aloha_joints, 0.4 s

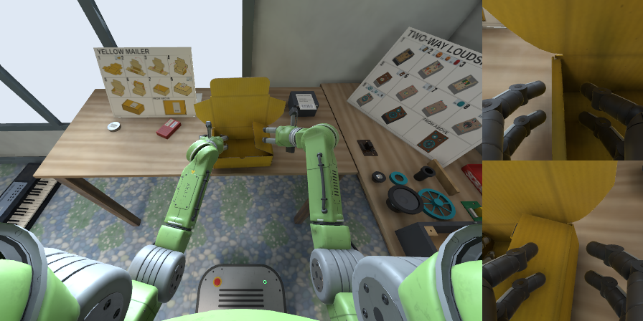R joints 1 -41 96 55 44 -77 101, 601 -124 112, 69 33 -65, 24 -94 -23, 50, tips 19 -33 146, 18 33 146, -18 33 147, -18 -28 145. L joints -13 -32 79 56 5 -61 122, 631 111 40, 78 -2 -62, -1 -100 1, 36, tips 18 26 147, 18 -26 147, -18 -26 147, -18 26 146. Torso joints 613. Base. Head 0 55. Camera 102 0 649, 57 0 -82, 0 -100 0
[-0.228, -0.557, 1.374, 0.969, 0.080, -1.064, 2.127, 0.28, 0.018, 0.026, 0.147, 0.018, -0.026, 0.147, -0.018, -0.026, 0.147, -0.018, 0.026, 0.146, 0.024, -0.708, 1.673, 0.956, 0.768, -1.350, 1.769, 0.40, 0.019, -0.033, 0.146, 0.018, 0.033, 0.146, -0.018, 0.033, 0.147, -0.018, -0.028, 0.145, 0.613, 0.000, 0.000, 0.000, 0.002, 0.961]

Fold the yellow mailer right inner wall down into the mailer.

[-0.235, -0.558, 1.360, 0.971, 0.052, -1.044, 2.142, 0.28, 0.018, 0.026, 0.147, 0.018, -0.026, 0.147, -0.018, -0.026, 0.146, -0.018, 0.027, 0.146, -0.097, -0.721, 1.635, 0.980, 0.502, -1.224, 1.888, 0.40, 0.019, -0.033, 0.146, 0.018, 0.033, 0.146, -0.018, 0.033, 0.147, -0.018, -0.037, 0.147, 0.612, 0.000, 0.000, 0.000, 0.002, 0.961]
